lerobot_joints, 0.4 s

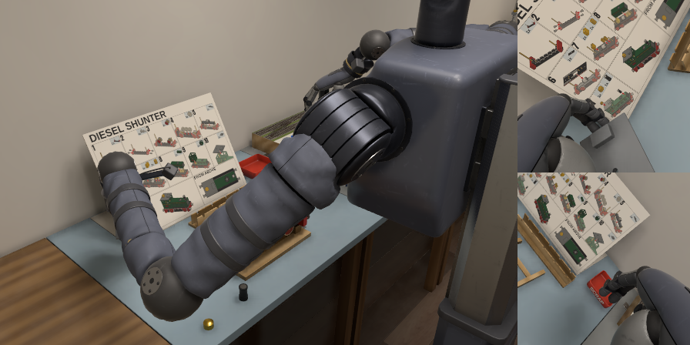R joints 53 85 -58 130 67 -55 31, 439 -300 262, 0 0 -100, 94 34 0, 78, tips 15 0 124, 24 93 126, 7 93 126, -10 40 66, -21 39 59. L joints 30 37 -28 92 51 -65 -9, 586 242 122, 1 1 -100, -85 53 0, 71, tips 15 -2 125, 24 -88 125, 7 -89 125, -10 -42 56, -22 -42 51. Torso joints 749. Base. Camera -257 766 774, 58 -66 -48, -75 -66 0
{"right_j1.pos": 52.7, "right_j2.pos": 85.3, "right_j3.pos": -58.1, "right_j4.pos": 130.4, "right_j5.pos": 66.7, "right_j6.pos": -54.8, "right_j7.pos": 30.6, "right_grip.pos": 81, "right_thumb_x.pos": 14.7, "right_thumb_y.pos": 0.4, "right_thumb_z.pos": 124.4, "right_index_x.pos": 24.1, "right_index_y.pos": 93.2, "right_index_z.pos": 125.8, "right_middle_x.pos": 6.7, "right_middle_y.pos": 93.2, "right_middle_z.pos": 125.7, "right_ring_x.pos": -9.6, "right_ring_y.pos": 40.0, "right_ring_z.pos": 65.9, "right_little_x.pos": -21.2, "right_little_y.pos": 38.8, "right_little_z.pos": 59.4, "left_j1.pos": 29.5, "left_j2.pos": 37.3, "left_j3.pos": -27.7, "left_j4.pos": 91.8, "left_j5.pos": 50.7, "left_j6.pos": -65.4, "left_j7.pos": -9.5, "left_grip.pos": 74, "left_thumb_x.pos": 15.1, "left_thumb_y.pos": -2.4, "left_thumb_z.pos": 124.5, "left_index_x.pos": 24.0, "left_index_y.pos": -88.0, "left_index_z.pos": 125.4, "left_middle_x.pos": 6.5, "left_middle_y.pos": -88.5, "left_middle_z.pos": 125.1, "left_ring_x.pos": -9.8, "left_ring_y.pos": -42.1, "left_ring_z.pos": 56.0, "left_little_x.pos": -21.9, "left_little_y.pos": -41.9, "left_little_z.pos": 50.7, "t1.pos": 749.3, "forward.pos": 0.0, "left.pos": 0.0, "turn_left.pos": 0.0}

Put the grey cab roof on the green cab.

{"right_j1.pos": 52.7, "right_j2.pos": 85.3, "right_j3.pos": -58.1, "right_j4.pos": 130.4, "right_j5.pos": 66.7, "right_j6.pos": -54.7, "right_j7.pos": 30.6, "right_grip.pos": 81, "right_thumb_x.pos": 14.8, "right_thumb_y.pos": -0.2, "right_thumb_z.pos": 124.4, "right_index_x.pos": 24.1, "right_index_y.pos": 92.9, "right_index_z.pos": 125.8, "right_middle_x.pos": 6.7, "right_middle_y.pos": 93.2, "right_middle_z.pos": 125.8, "right_ring_x.pos": -9.8, "right_ring_y.pos": 39.9, "right_ring_z.pos": 65.0, "right_little_x.pos": -20.9, "right_little_y.pos": 38.9, "right_little_z.pos": 59.0, "left_j1.pos": 29.0, "left_j2.pos": 41.7, "left_j3.pos": -30.6, "left_j4.pos": 104.6, "left_j5.pos": 65.0, "left_j6.pos": -71.9, "left_j7.pos": -22.4, "left_grip.pos": 59, "left_thumb_x.pos": 16.0, "left_thumb_y.pos": -20.8, "left_thumb_z.pos": 124.2, "left_index_x.pos": 23.6, "left_index_y.pos": -77.6, "left_index_z.pos": 125.5, "left_middle_x.pos": 6.3, "left_middle_y.pos": -80.0, "left_middle_z.pos": 124.2, "left_ring_x.pos": -9.9, "left_ring_y.pos": -41.6, "left_ring_z.pos": 56.5, "left_little_x.pos": -21.2, "left_little_y.pos": -41.1, "left_little_z.pos": 51.3, "t1.pos": 749.5, "forward.pos": 0.0, "left.pos": 0.0, "turn_left.pos": 0.0}
